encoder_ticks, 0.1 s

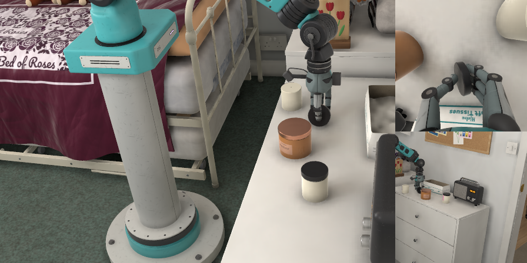R joints 10 73 58 10 46 -108, 642 -154 34, 1 -12 -99, 0 99 -12, 10, tips 0 -12 121, 19 13 123, 0 13 123, -19 12 123. Camera 802 -1330 825, -33 76 -56, 94 31 -14
2165,2883,2708,2163,2576,821,10,0,-12,121,19,13,123,0,13,123,-19,12,123

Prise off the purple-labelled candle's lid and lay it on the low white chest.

2167,2886,2706,2151,2579,826,12,0,-13,121,19,14,122,0,13,122,-19,12,123
